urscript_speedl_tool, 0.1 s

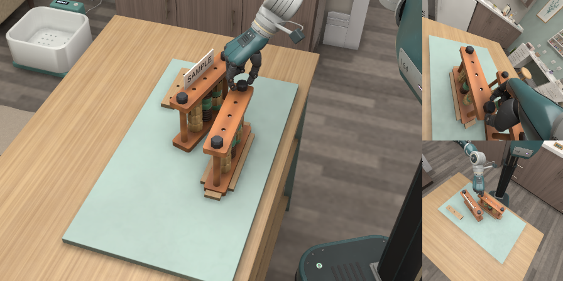R 75 870 1033, 0 100 0, -91 0 -41, 18, tips 12 24 124, 17 70 125, 6 45 66, -10 41 58, -22 41 53. Base. Camera 1064, 0 72 69, 100 0 0

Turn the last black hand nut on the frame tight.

speedl(in_tool([0.000, 0.000, 0.000, 0.00, 0.00, 0.00]), a=5)
rq_move(228)
set_thumb([-0.041, 0.039, 0.000])
set_index([0.048, -0.037, 0.001])
set_middle([0.000, -0.001, 0.018])
set_ring([0.000, 0.003, 0.012])
set_little([0.009, 0.001, 0.018])
set_base([0.000, 0.000, 0.00])
